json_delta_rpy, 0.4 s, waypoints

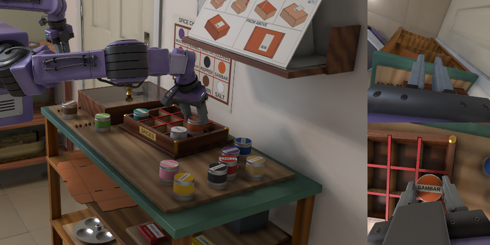R 593 -293 944, 41 13 -90, 29 -96 0, 49. L 479 395 1004, 19 7 -98, 98 8 20, 18. Base. Camera -349 -1414 1466, 59 73 -35, 79 -61 5

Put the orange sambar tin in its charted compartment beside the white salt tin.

{"right": {"position": {"x": -0.6, "y": -0.3, "z": -21.7}, "rotation": {"roll": 0.0, "pitch": -0.1, "yaw": 0.0}, "grip": 0.43}, "left": {"position": {"x": -0.2, "y": 0.0, "z": 0.1}}}
